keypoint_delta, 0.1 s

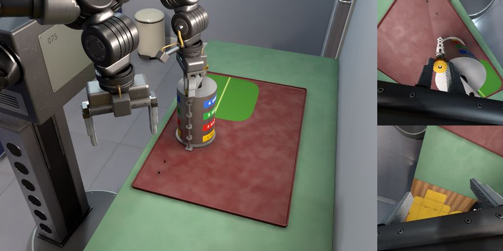R -128 506 577, 0 100 0, 96 0 29, 110. L 7 622 901, 0 100 0, -29 0 96, 24. Base. Camera 867, 0 64 77, 100 -1 0

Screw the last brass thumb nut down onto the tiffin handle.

R500500500 L501500500516500478481500523 B500500500
